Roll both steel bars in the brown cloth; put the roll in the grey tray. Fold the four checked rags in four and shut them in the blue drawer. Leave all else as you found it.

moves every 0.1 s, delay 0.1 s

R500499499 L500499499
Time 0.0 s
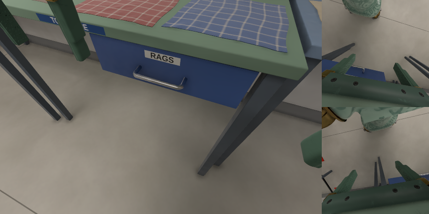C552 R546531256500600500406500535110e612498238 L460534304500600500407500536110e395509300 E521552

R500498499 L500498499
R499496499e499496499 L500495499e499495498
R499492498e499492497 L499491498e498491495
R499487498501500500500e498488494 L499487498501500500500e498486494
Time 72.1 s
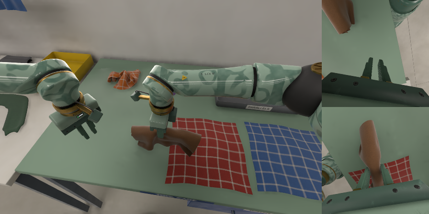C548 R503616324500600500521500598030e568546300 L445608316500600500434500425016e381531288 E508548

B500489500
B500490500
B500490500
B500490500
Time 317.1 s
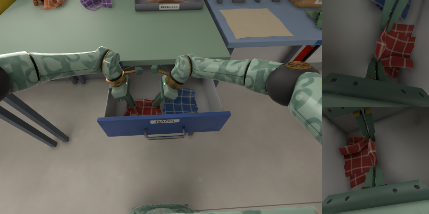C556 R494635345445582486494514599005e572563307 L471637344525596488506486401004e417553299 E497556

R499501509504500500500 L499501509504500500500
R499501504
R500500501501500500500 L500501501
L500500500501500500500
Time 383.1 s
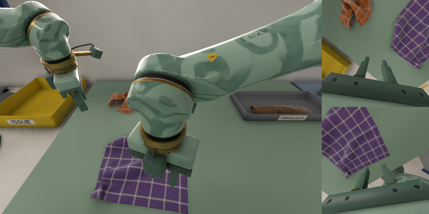C539 R503580292500600501592500462036e572505294 L443571344499598518541516410036e396508280 E500539

hold
hold
hold
hold
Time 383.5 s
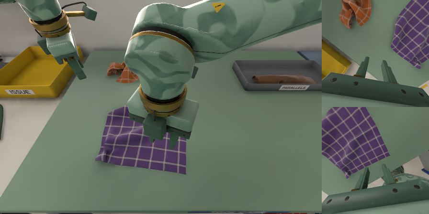C547 R503577293500600501593500462036e572502296 L443568345499598518541516410036e396505281 E500548

hold
hold
R500500499500500500506 L501500500500499499506
R498501499500498500500 L506500501500495499500
R495502500500497500500 L511501502500492498500
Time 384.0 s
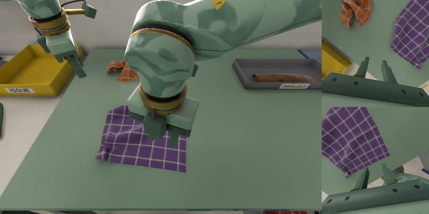C548 R503577293500600501592500462042e572502296 L443568346499598518542516411037e396506282 E500548

R492503500500496500500 L518502503500488497500e511499508
R490503500499495500500 L522502504501484496500e514499510
R489503499500494500500 L524502504501482496500e515499510
R490504500500494500500 L524502504501482496500
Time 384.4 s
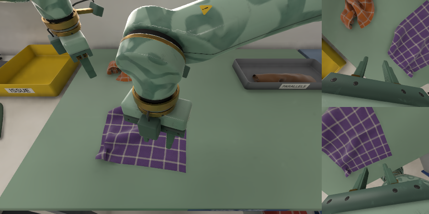C548 R500578293500600500595500468042e568503297 L450569347500598518557514419042e400505285 E500548

R490504500500494500500 L525502504501483495500
R490505500500494501500 L525503505502483495500
R489506499500494501500 L524504504502483496500
R489506500500494500500 L525505504501483496500
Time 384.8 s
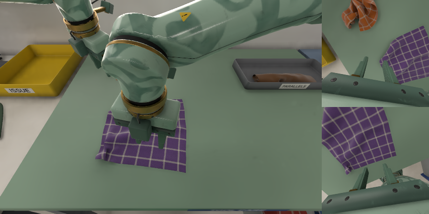C548 R496580293500600500597500476042e564504298 L460570349502598519577511437042e407506289 E500548

R489507501500495500500 L526506504501483496500
R488508500500495500500 L527508504501482496500
R488509500500496500500 L529509503501482495500
R488510501500496500500 L529510502501483495500
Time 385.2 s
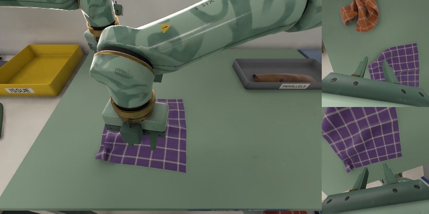C548 R491584294500600500599500484042e558507299 L472573351502598521591507460042e415508294 E500548

R488511501500495500500 L528510502502483496500
R489510500501495501500 L527510503502483496500
R491508500501497501500 L522508502501487497500
R494505500500498500500 L515506501501491498500
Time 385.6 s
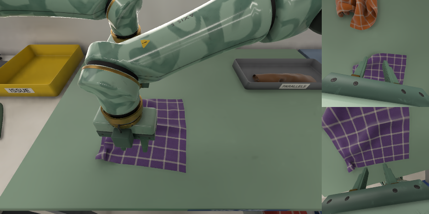C548 R486588294500600500600500491042e553510300 L484578352502597523599502485042e424511298 E500548

R497502500 L507502500
L502500499500499499500
R500500499
hold
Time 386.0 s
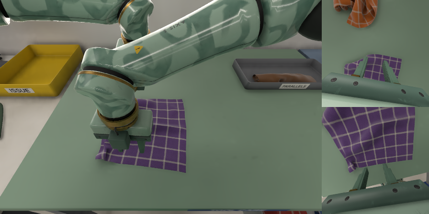C548 R484590294500600500600500493042e551511300 L488580353502597524600500493042e427512300 E500548

R500500500 L500501500
R500503500 L500507499500499500500
R501507500 L500515498499498500500
R502511500500501501500 L501524498499497500500
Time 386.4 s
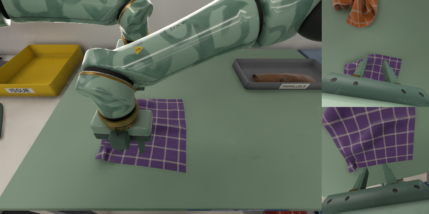C548 R484590295500600500600500493042e551511300 L488581353502597524600499493042e427513300 E500548

R503514501 L502530498499496501500
R503515501501501500500 L502532497499496501500
R502515500501501500500 L501529497499497500500
R501515499 L500525498
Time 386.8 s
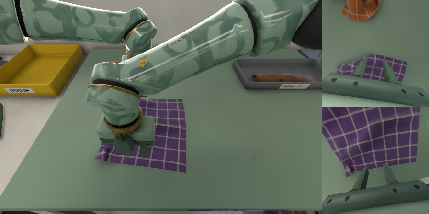C548 R485596295500600500600500492042e551515301 L488593352500598522600500499042e429519302 E500548

R500514500 L500521499
R500513500 L500517499
R500511499e495503500 L500514499
R500509499e497502500 L500510499
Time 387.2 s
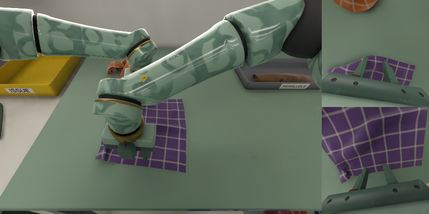C548 R485602295500600500600500491042e550518302 L488602351500598521600500500042e430524304 E500548

R500506500 L500506500
R500504500 L500504500
R500503500 L500503499
hold
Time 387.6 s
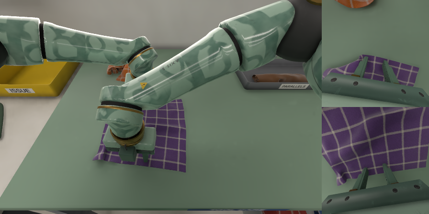C548 R485605295500600500600500491042e549519303 L488606351500598521600500500042e430527304 E500548

L500501500
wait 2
R500503500500500500490 L500501500500500500490
R500504500500500500490 L500501500500500500490
R500504499500500500490 L500501500500500500490
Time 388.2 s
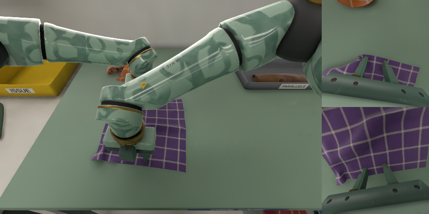C548 R485605295500600500600500491033e549519303 L488606351500598521600500500032e430527305 E500548

R500503499500500500490 L500501500500500500490
R500503500500500500490 L500501500500500500490
R500503500500500500490 L500501500500500500490
R501503500500500500493 L500501500500500500494
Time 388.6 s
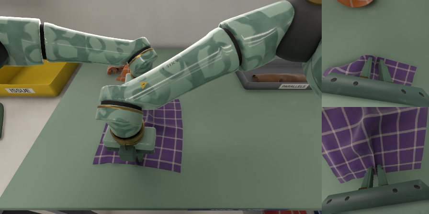C548 R485605295500600500600500491013e549520303 L488606351500598521600500500012e430527304 E500548

R501503500500500500494 L500501500500500500494
R500503500501500500495 L500501500500500500495
hold
hold
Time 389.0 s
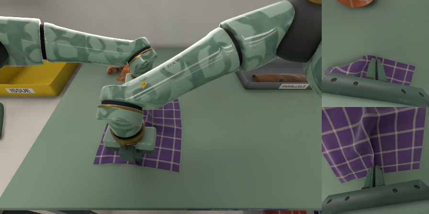C548 R485605295499600500600501490002e549520303 L488606351500598521600500500003e430527305 E500548

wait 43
R500500499 L500497500
R500495499 L499493501
R500489499499499500500 L499488502
R500484498 L499484501499500500500
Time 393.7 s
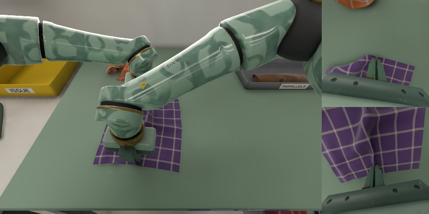C548 R485605295500600501600501490002e549519302 L488605351500598521600500500003e430526304 E500548

R499483498 L498483501
R498482498 L497483502
R496479499 L495479502500501501500
R494475499500499499500 L494475502
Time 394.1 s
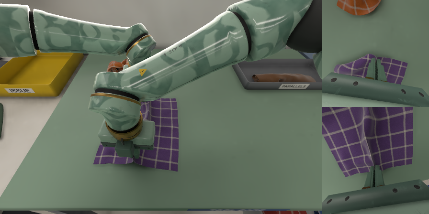C548 R485598295499600500600501491002e551515301 L487599352500598520600500500003e429523303 E500548

R492472499500498499500 L492472502500501500500
R490471500500497500500 L490470502500502500500
R489471500 L489470502
R488471500500498500500 L488471502500501500500
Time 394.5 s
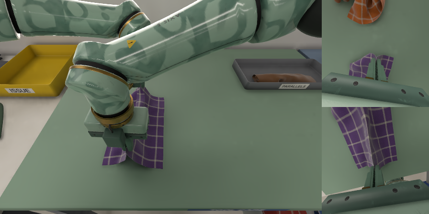C548 R482586295500600500600500494002e549509299 L484587354500598521600500497003e426516301 E500548

R486473500 L486473501
R484475500 L484475501500501500500
R482478500500499500500 L483478501
R482480501 L482480501
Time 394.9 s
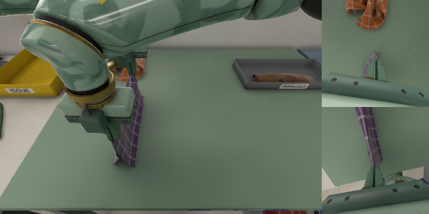C548 R476574295500600500600500496002e545504296 L478575355501598521600500496003e422510298 E500548

R485485500 L485484500
R489489500 L489489500
R495494500 L495494500
hold
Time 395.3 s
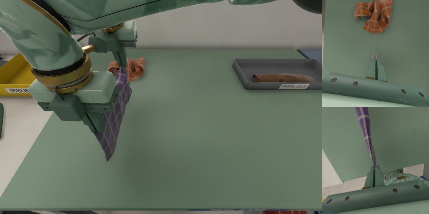C548 R469568295500600500600500497002e540501293 L472569355501598521600500496003e418507295 E500548

hold
hold
hold
hold
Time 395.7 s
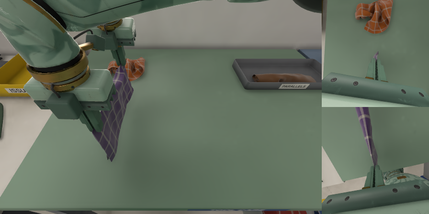C548 R469567295500600500600500497002e539501292 L471568355500598521600501496003e418507295 E500548

hold
hold
hold
hold
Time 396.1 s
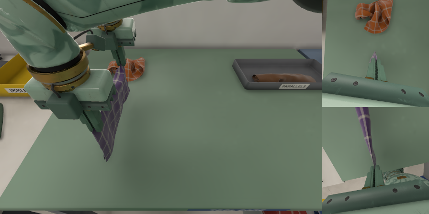C548 R469567295500600500600500497002e539501292 L471568355500598521600501496003e418507295 E500548

R503505499 L503504499
R507510499500501500500 L507509498500500499500
R513515499 L513514498
R518517499 L518516498
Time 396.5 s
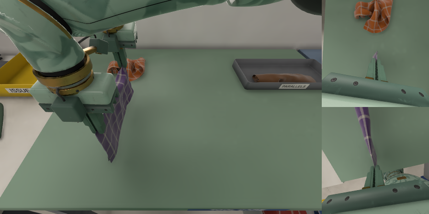C548 R470570295500600500600500496002e541502293 L473570355501598521600500496003e418508296 E500548

R520517499 L521518498e516507508
R521517499 L521517499e517507508
R520518498 L519518499500499500500e516508507
R519518498 L519518499
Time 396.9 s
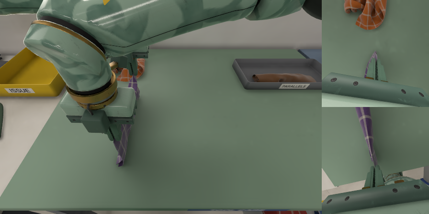C548 R478577295500600500600500496002e547505297 L481578354501598520600500496003e424511299 E500548

R519519499 L519519499
R519518499 L519517499
R519518498 L519518498
R519519499 L519519498
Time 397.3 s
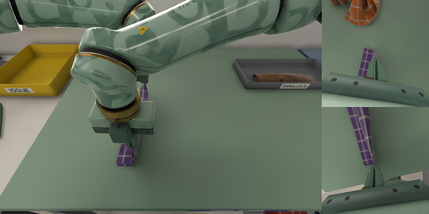C548 R486585294500600500600500496002e554508299 L489585354501598520600500497003e431515301 E500548

R519519499 L519519499
R520518499 L519518499
R520517499 L520518499
R520517499 L520517499
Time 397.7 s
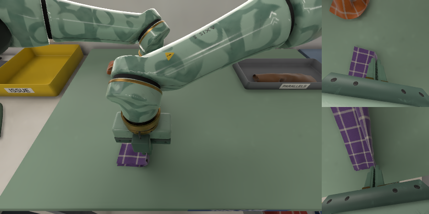C548 R495593294500600500600500496002e561511301 L497594353501598520600500497003e438520304 E500548

R520516499 L520516499
R519514498 L519513499
R516510498 L516510499
R513506499 L513506499
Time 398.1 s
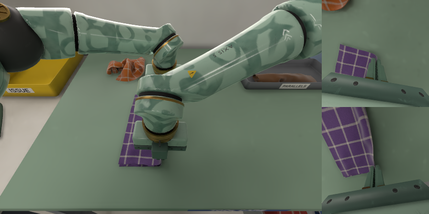C548 R503600293500600500600500495002e567514302 L505601353501598520600500497003e446526305 E500548

R510504499 L509504499
R507502499 L506502499
L504500499
R501500500
